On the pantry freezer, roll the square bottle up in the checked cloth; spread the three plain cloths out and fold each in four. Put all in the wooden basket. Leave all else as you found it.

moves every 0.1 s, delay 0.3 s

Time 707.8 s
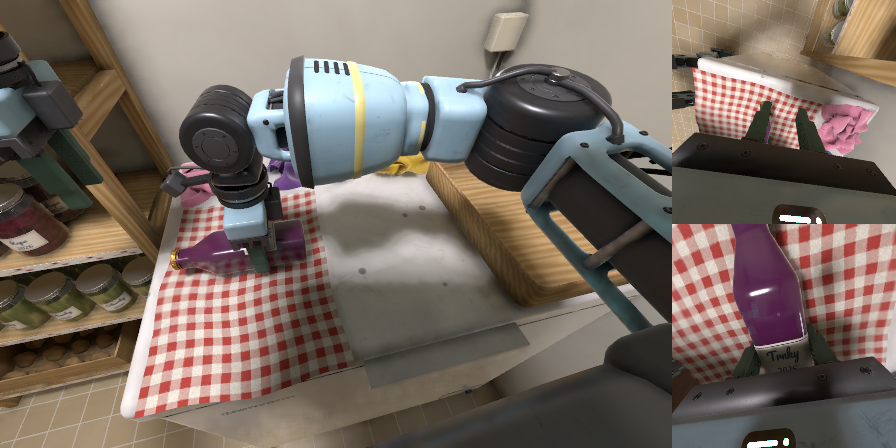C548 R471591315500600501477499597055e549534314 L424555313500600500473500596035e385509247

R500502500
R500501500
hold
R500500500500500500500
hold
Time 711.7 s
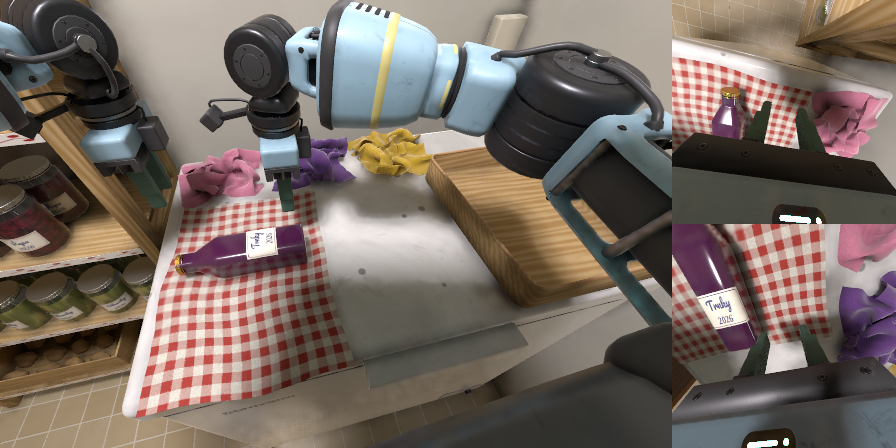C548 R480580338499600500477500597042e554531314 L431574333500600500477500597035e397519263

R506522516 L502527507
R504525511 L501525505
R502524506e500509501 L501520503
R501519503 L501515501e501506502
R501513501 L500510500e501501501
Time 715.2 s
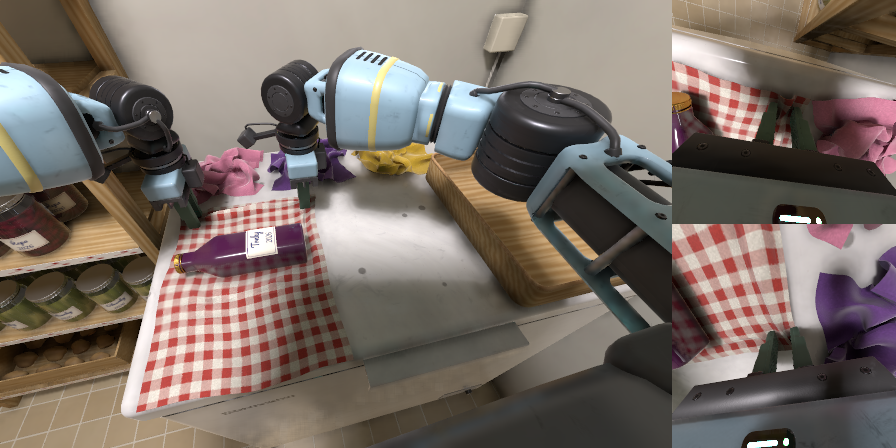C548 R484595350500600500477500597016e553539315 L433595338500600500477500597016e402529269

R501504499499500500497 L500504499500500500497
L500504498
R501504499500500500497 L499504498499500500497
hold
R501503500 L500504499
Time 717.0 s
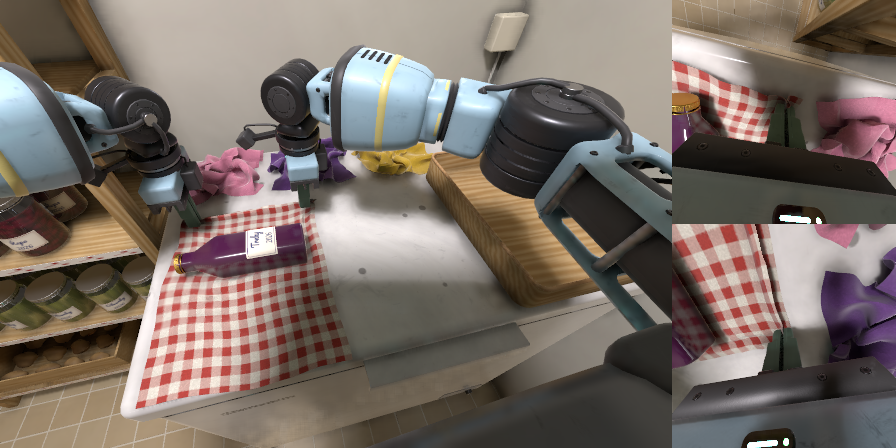C548 R485593348500600503477497597002e555538315 L434594336500600502477498597002e400528267

R502484491505500501500 L502484491506500501500
R502485489505500501500 L503484490506500501500
R503486488506500501500 L503486488505500501500
R503487487506500501500 L503487487505500502500
R503488486506500502500e511489499 L503488486506500502500
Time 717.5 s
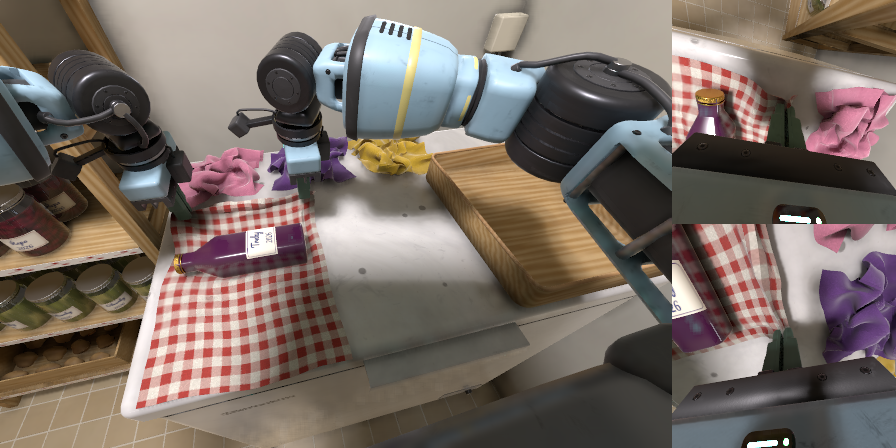C548 R486584344497599512477487597002e561532315 L435584332497599513477486596002e395521262

R503489486506500502500e511488498 L503490485507500501500
R503491485506500501500 L503491485507500501500
R503493483507500501500 L503493484506500502500
R503493484507500502500 L504493484507500502500e492490487
R504495483507500501500 L504496483507500501500e492491487
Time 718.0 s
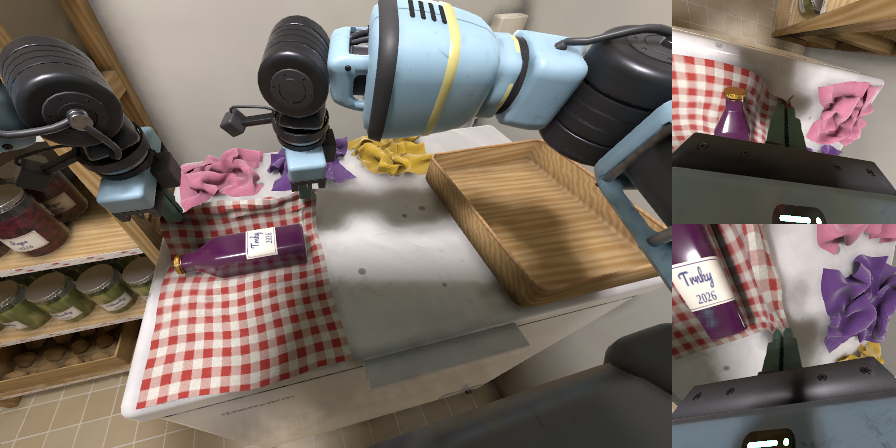C548 R487577337494597524478475594002e567527315 L436577324494597525478474594002e389515255

R504496483507500501500 L504496483507500501500
R503497483507500502500 L504497483508500502500
R503499483508500502500 L504499483508500502500
R504501483508500501500 L504501483508500502500
R504505484508500501500 L503505484508500502500
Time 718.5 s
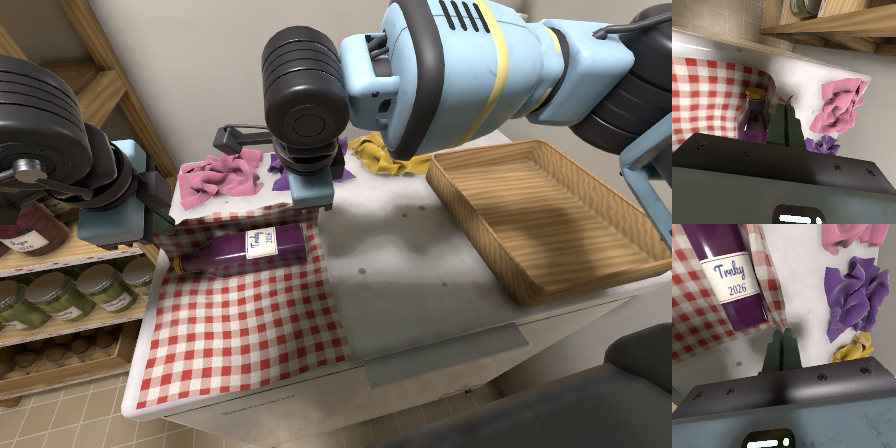C548 R490574327491592538479461590002e572523314 L439575315491592538479461590002e384512248

R503508485508500502500 L503508486508501502500
R502510487507500502500 L502510488506500501500
R502510490506501501500 L502509490505500501500
R502508493504500500500 L502508492505500501500
R501506495503500500500 L501507495503500501500
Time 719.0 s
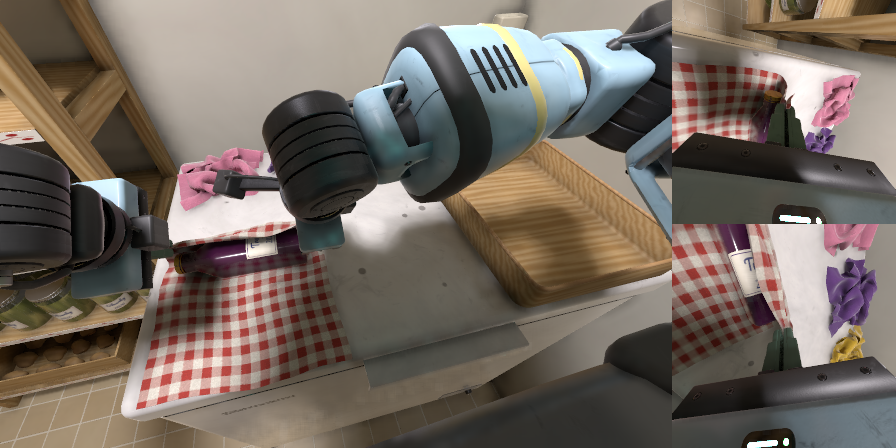C548 R491577319488585552480447582002e572522314 L441577306488585552481447583002e381512244

R500504497 L500504498
R500502499 L500501499501500500500
hold
L500500500500500500500
R500500500500500500507 L500500500500500500507
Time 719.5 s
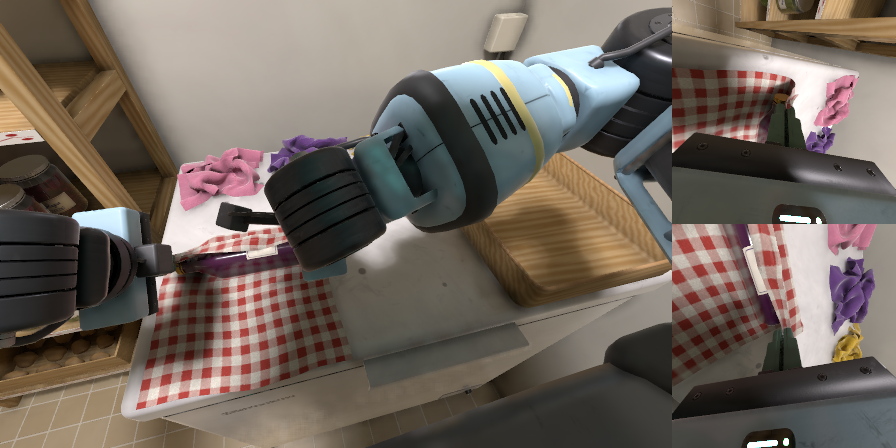C548 R492580316487581557481442579002e570524314 L441580304486581557482442579002e380515244

hold
R501500499500500500514 L500500499500500500510
R501501498 L500500498
R500501498500500500508 L501500498500500500508
R500500497 L501499498e502494499
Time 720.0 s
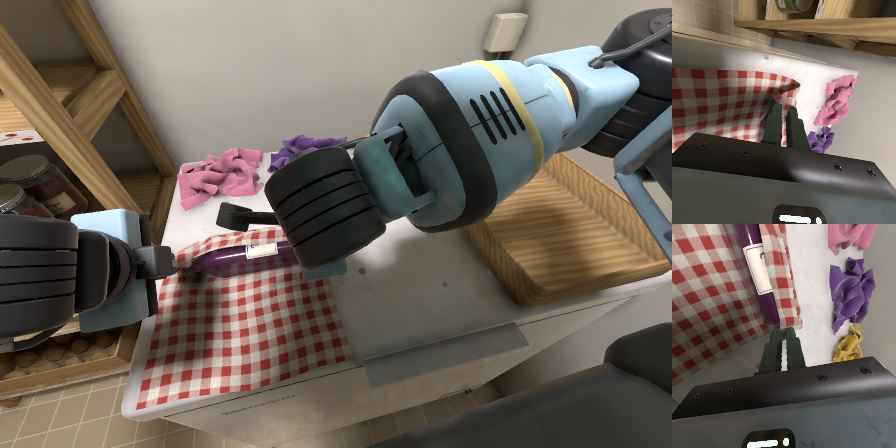C548 R492580316487581557481442579015e570524314 L441580303487581557482441579015e380515244

R501500496500500500509e500496499 L501499497500500500509e502495499
R502499495 L501498495
R501499495 L501497494
hold
R501500499
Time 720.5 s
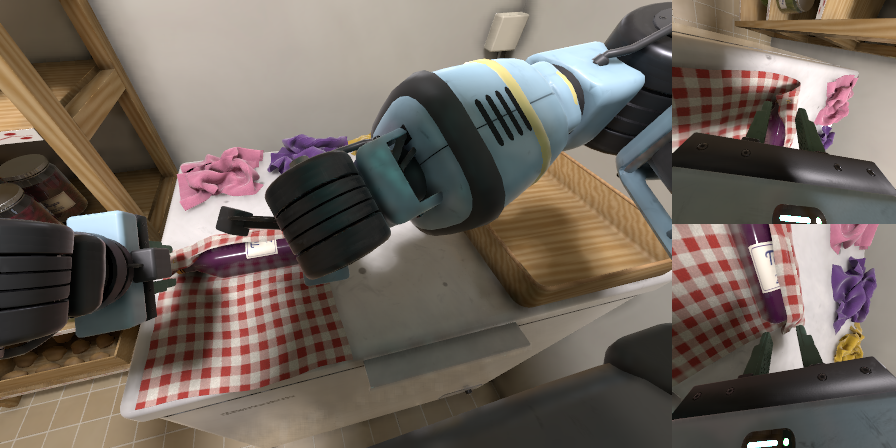C548 R493580314487581557481442579034e570523314 L442579302487581557482441579034e380513244

L500500500
R500500500
hold
hold
R501495496499500500504 L501497496498500500500
R502488491497500500515 L502492491496500500500
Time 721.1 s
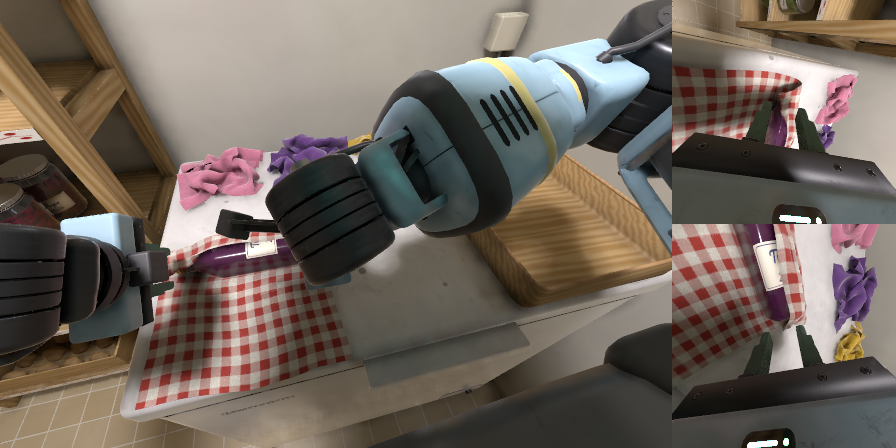C548 R493579313487581557481442579034e570522314 L442579300487581557482441579034e380513243

R502481489494499499500 L501484489494500499500
R501479490492499499508 L498480489492499498500e495494489
R497484495490500498500 L491481493489499497500e491503488
R492491499488500498506 L485485497487500497500e488510488
R487496502488500498500 L479488500487500497500
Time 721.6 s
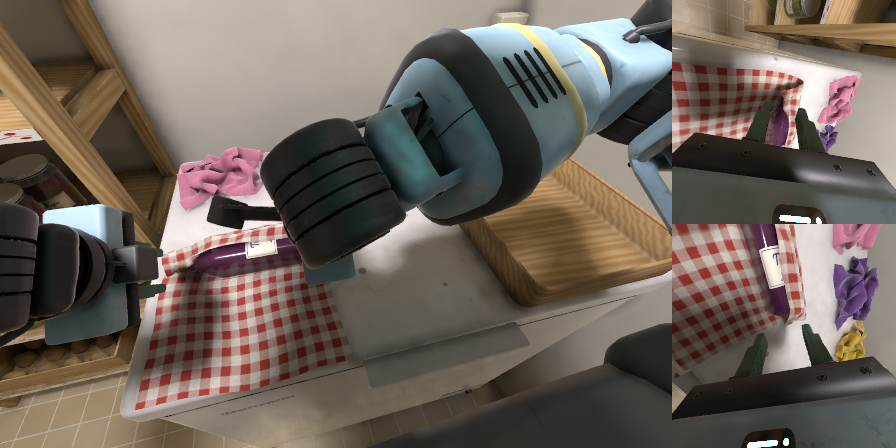C548 R494573309488585551480447583055e571520313 L442574297487585552481447583034e380510241

R485497504490500498506 L475489502488500498500
R484497505491500498500 L473489502489500498500
R484498505491500498506 L472490501490500498500
R484500505490500498500 L472492500490500498500
R483500505490499498505 L472493499489500498500
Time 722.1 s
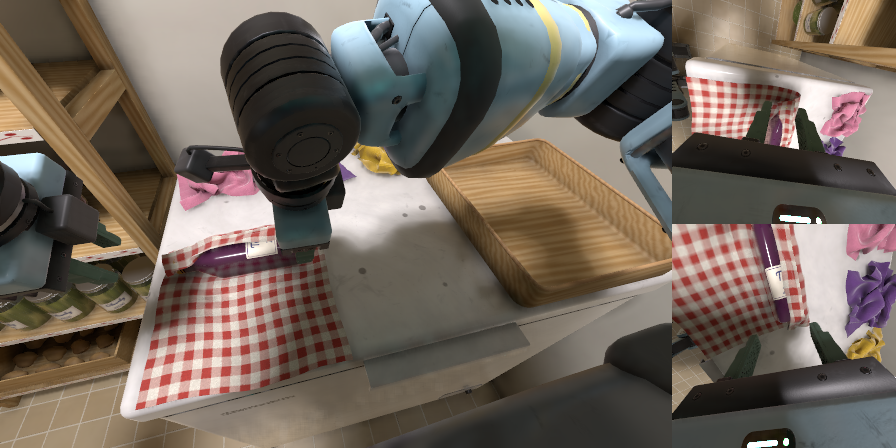C548 R489570309491593535479464591069e568519313 L434567296492594533478466592034e375513234

R483501507490499498500 L472494498490500498500
R483502507490500498504 L472494496491500498500
R485504506490500498500 L474495495491499498500e497500493
R487505506491500498500 L477497496492499498500
R490505505493500498500 L482498496494500499500
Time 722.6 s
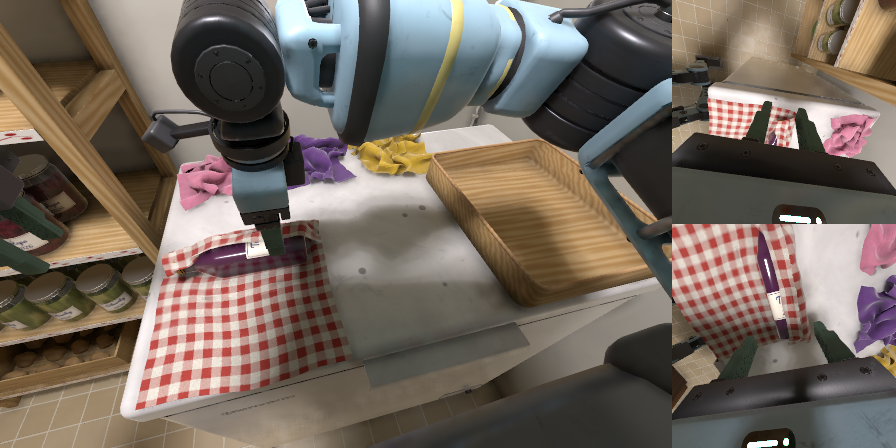C548 R479569312496599514477485596084e559522313 L417562295497599512478488597034e371516229

R492504504495500499500 L487499496495500500500
R496502502497500500500 L493499498
R499501501499500500503
hold
hold
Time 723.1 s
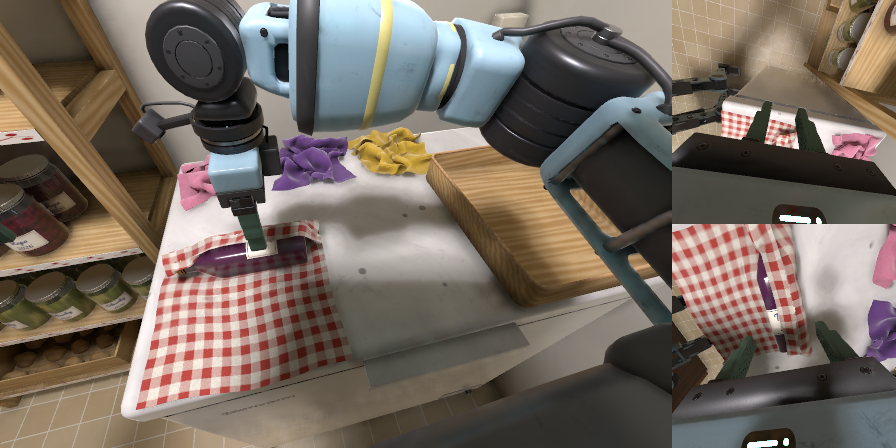C548 R473572315500600501477499597084e551526313 L407560293500600500477500597034e370517226

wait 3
R500504500
R499509500500500500497
R499514500
R498517500e498504501
R498519501500501499500
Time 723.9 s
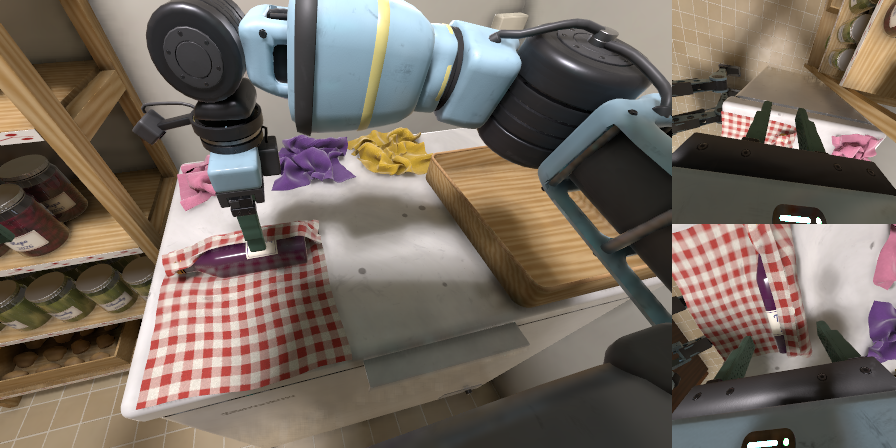C548 R473572315499600500477500597087e550526313 L406560293499600500477500597034e370517226

R498518501
R498517500
R498515500500500500497
R499511500500500500497
R499508500
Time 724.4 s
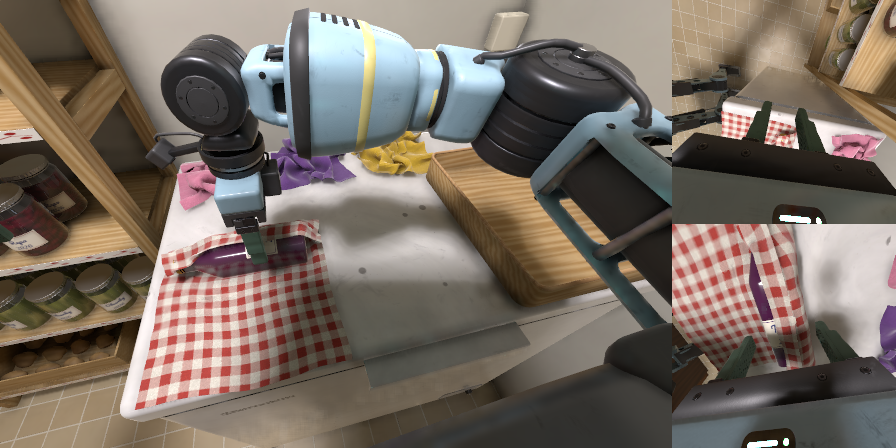C548 R472580315501600500477500597084e549530313 L406560293499600500477500597034e370517226

hold
R500501500
hold
hold
R500500501500500501460
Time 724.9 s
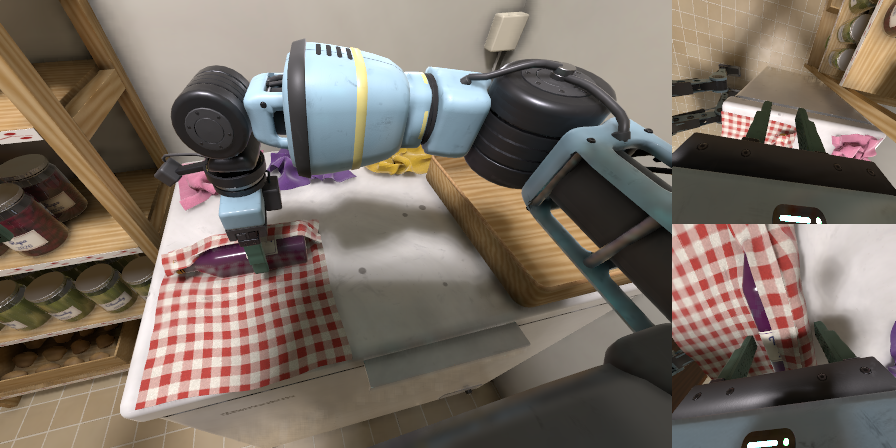C548 R471587315501600500477500597081e549533313 L406560293499600500477500597034e370517226

R500500501500499501460
R500500500500499500460
R499500500500500500460
R499500500500500500460
R500500500500500500460
R500500500500500500460
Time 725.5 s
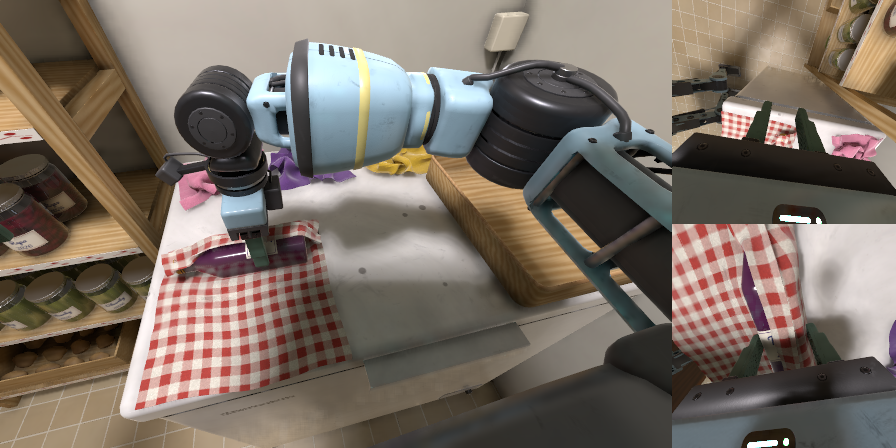C548 R471587315500600500477500597057e549533314 L406560293499600500477500597034e370517226

hold
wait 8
R500499500503501501500
R500498501507501501500
R499497502510500502500
R499496501512500503500
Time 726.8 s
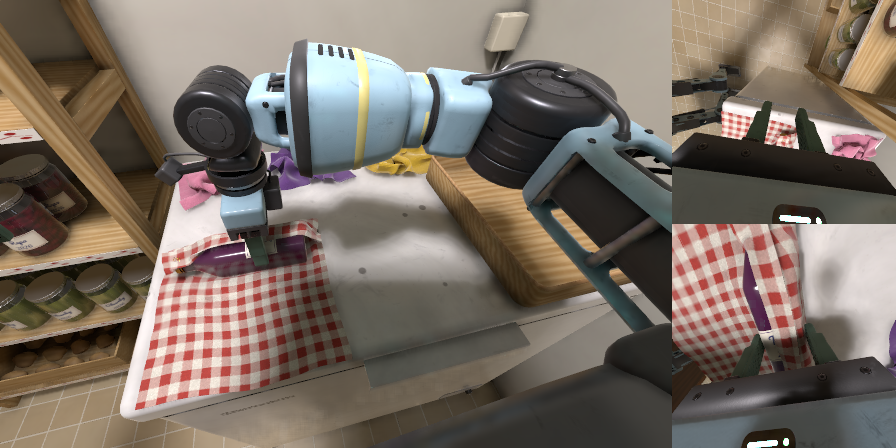C548 R471587315500600500477499597056e549533314 L406560293499600500477500597034e370517226

R500495501513500503500
R500495501514500503500
R500496501514500503500e502489499
R499496501514500503500e500487498
R499496501514500503500e498490498
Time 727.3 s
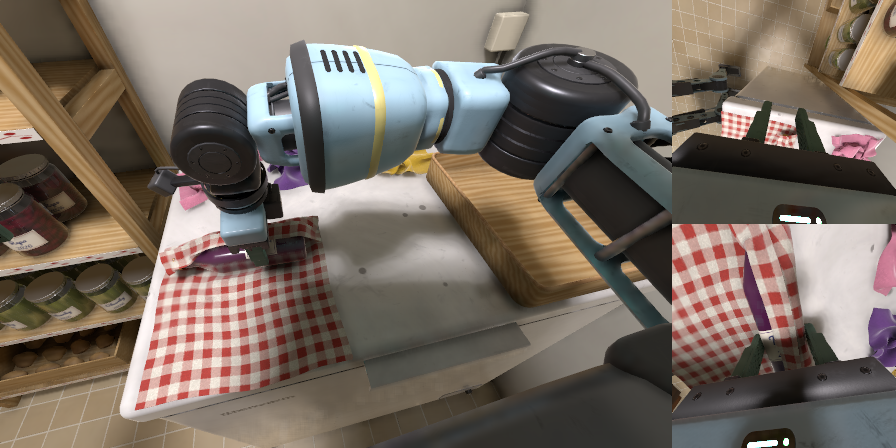C548 R471586316496598519478480596056e551530313 L406560293499600500477500597034e370517226

R500497500514500503500
R500498500514500504500
R500498501514500503500
R500498501514500503500
R499498500514500503500
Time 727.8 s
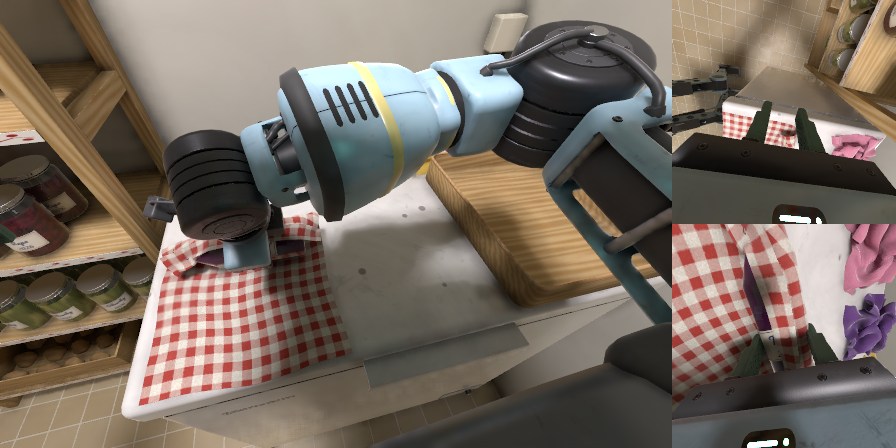C548 R471586317489588547480452585056e550526313 L406561293499600500477500597034e370517226

R499498500514500503500
R500499501514500503500
R500499501514500503500
R500499500513500503500e488498496
R500499500512500503500
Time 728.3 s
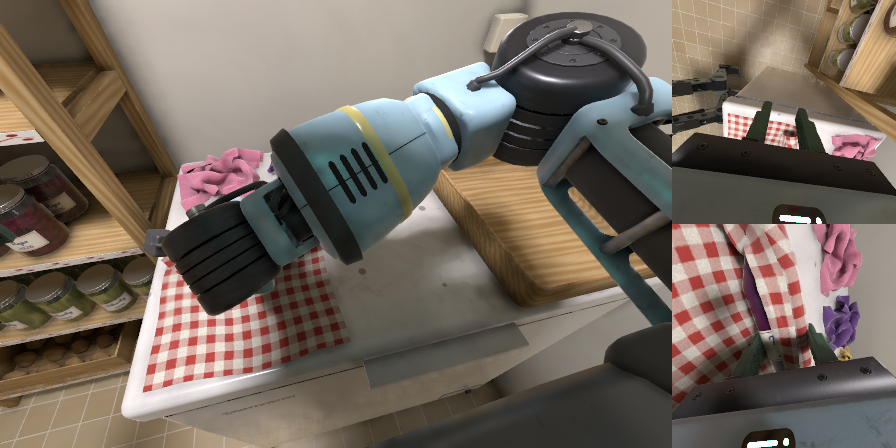C548 R470585318484571568484430569056e547525312 L406561293499600500477500597034e370517226

R500499500510500502500
R500499500506500501500
hold
hold
hold
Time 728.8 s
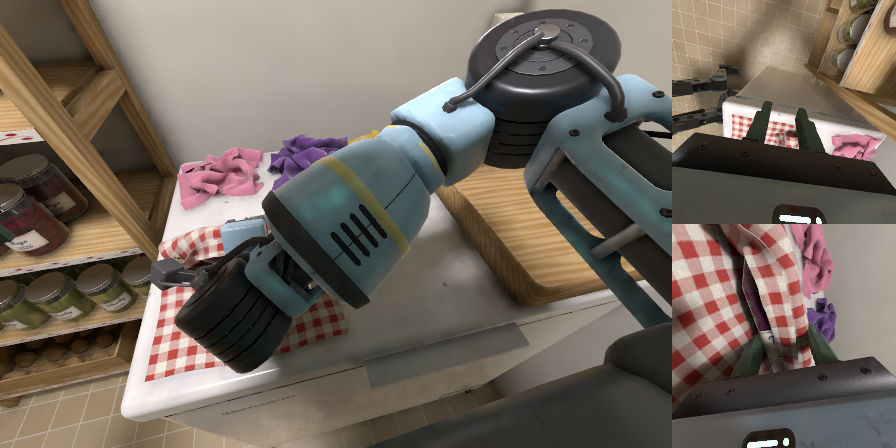C548 R470585318481554582487416553056e542524310 L406560293499600500477500597034e370517226

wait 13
R500499500501500501510
R500500500501501501508
R501501499
hold
hold
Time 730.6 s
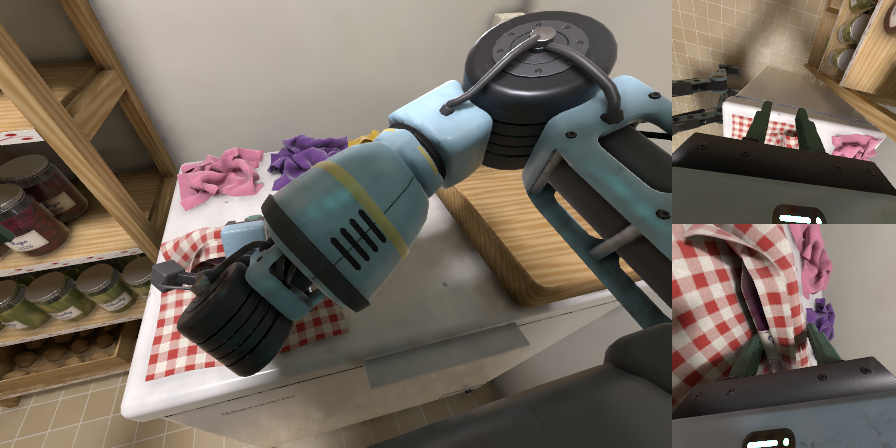C548 R470585318481553582488415552066e541525310 L406560293499600500477500597034e370517226

R500500499
R501498497
R501496494
R502495492500500500503
R502494491500500500506
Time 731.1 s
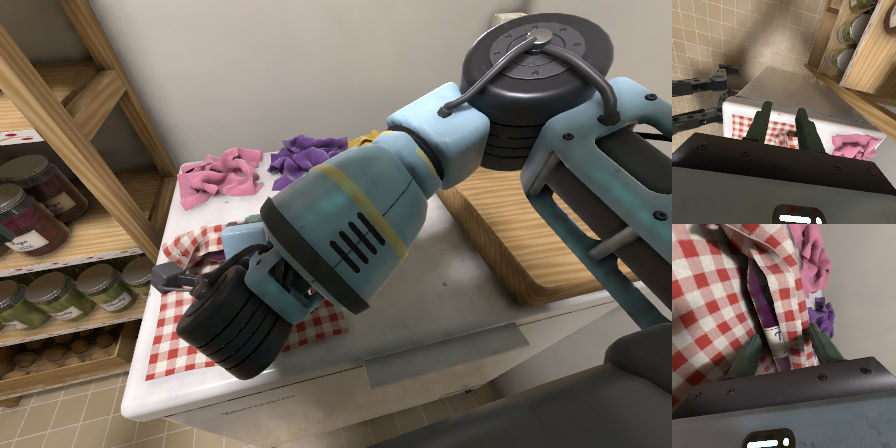C548 R470585318481553583488415552064e541525310 L406560293499600500477500597034e370517226

R502493490
R502493488500500500504
R502493487e497493498
R503492487499500499504
R503492488494500498500
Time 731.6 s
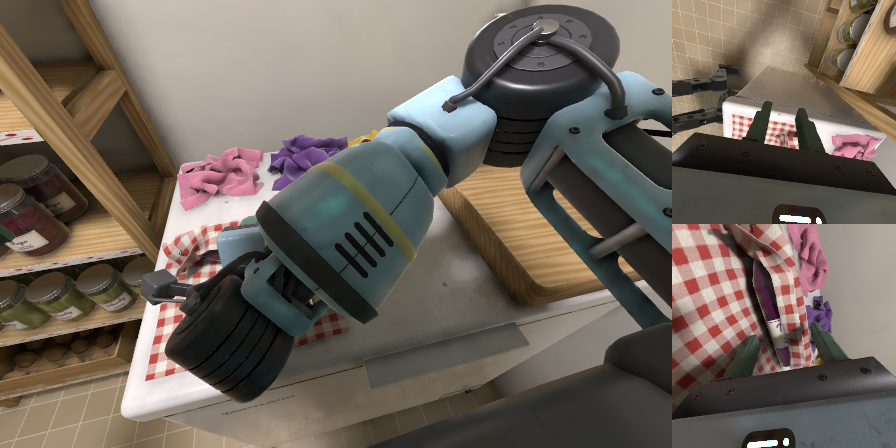C548 R472582313481553583488415552074e540524310 L406560293499600500477500597034e370517226

R502493489489500498504
R502493492487500498500
R501492496487500498500
R501492498487500498500
R500493500486499497500
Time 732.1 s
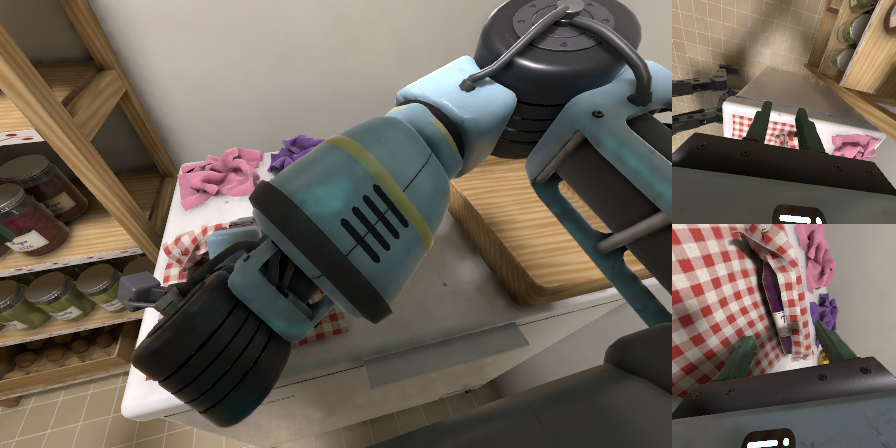C548 R473578306482562576486422561082e541521309 L406560293499600500477500597034e370517226

R500493502485499497500
R500492505486500497503
R499492506486500497500e509497501
R499493506486500497500e507499501
R499495505486500497500
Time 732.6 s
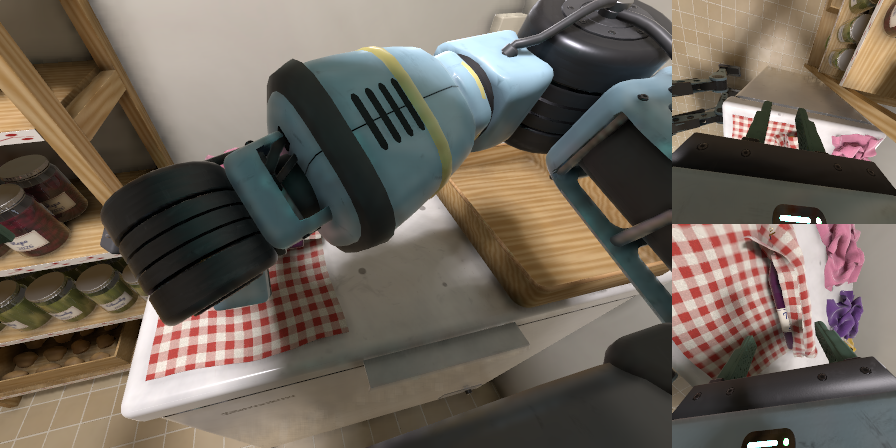C548 R473574306486579559482439577082e548521311 L406560293499600500477500597034e370517226

R499498506485500497500
R499500507485500497500
R499501507486500497500
R498502507486500497500
R497504508485499497500
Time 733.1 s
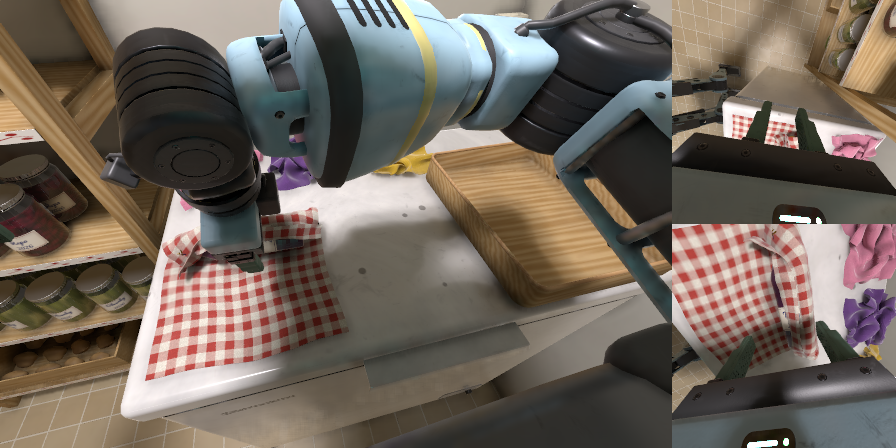C548 R473571309492594532479467592085e552522312 L406560293499600500477500597034e370517226

R497506509485499497500
R498507508487500497500
R499505505492500498500
hold
hold
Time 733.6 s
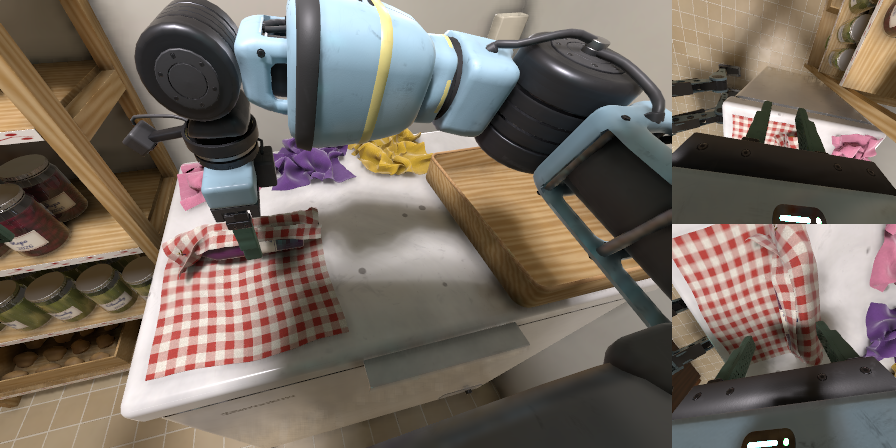C548 R471573313498600507477492597085e550528313 L406560293499600500477500597034e370517226

hold
hold
R500501503
R499503505
R498505507
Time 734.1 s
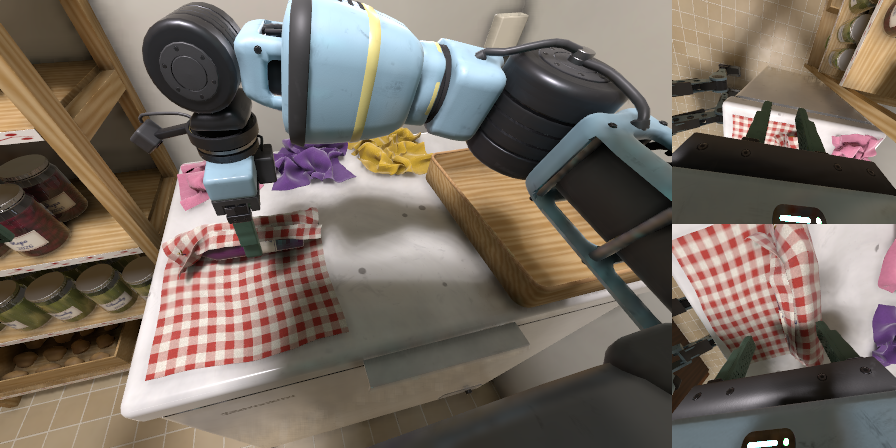C548 R471574314500600500477500597085e549530313 L406560293499600500477500597034e370517226

R498507509
R498508509
R498509507
R499511503e500501500
R500511500e502501500
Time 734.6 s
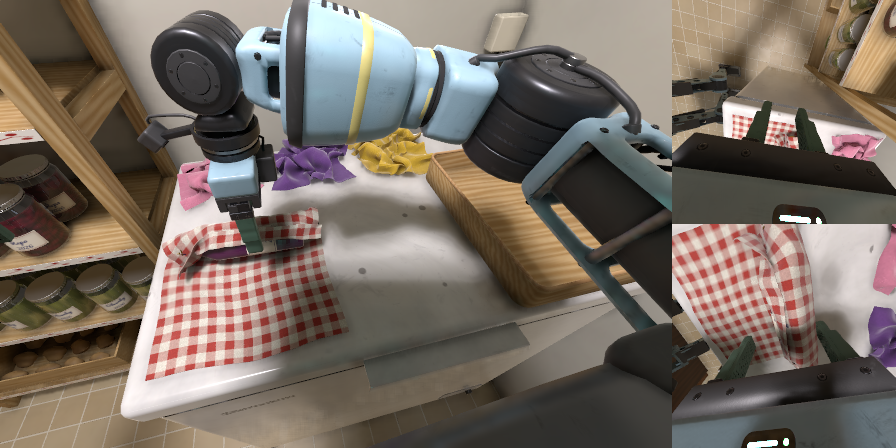C548 R470576318500600500477500597085e548531313 L406560293499600500477500597034e370517226

R501509497e501504501
R501508494
R502505491
R503499490
R503500490
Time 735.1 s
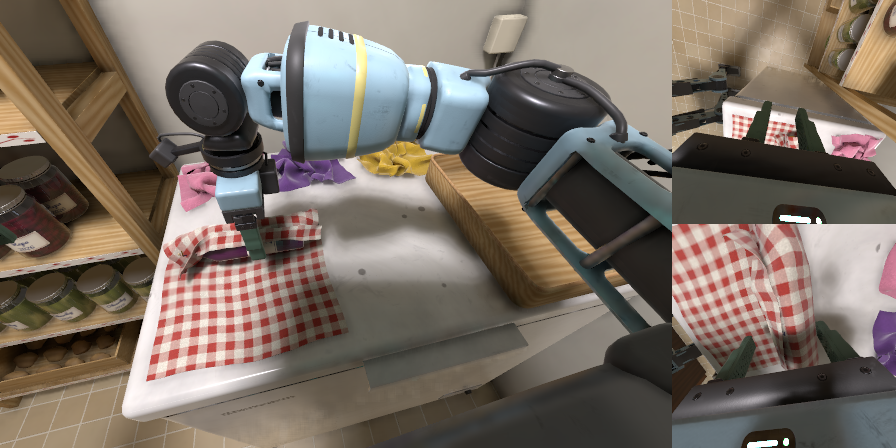C548 R470582318500600500477500597085e548532313 L406561293499600499477500597034e370516226

R502499490
R502499492
R502499495
hold
hold
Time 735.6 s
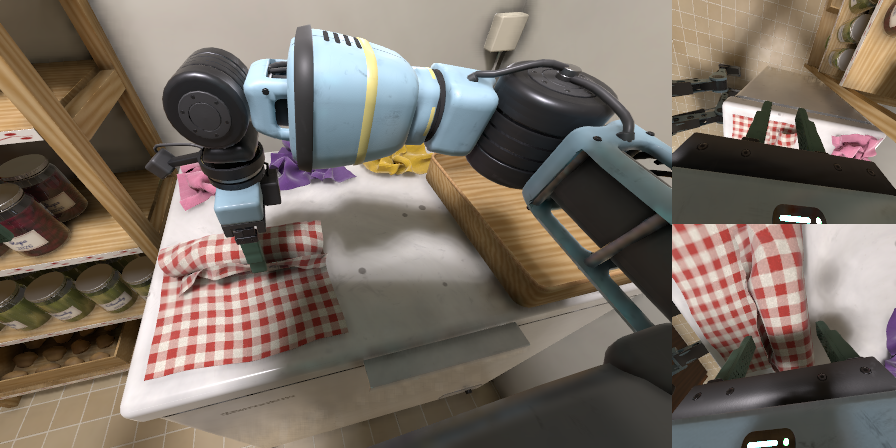C548 R472582313499600500477499597085e549533314 L406560293499600500477500597034e370517226

hold
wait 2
R499509499500501499491
R499516499
R500513499
hold
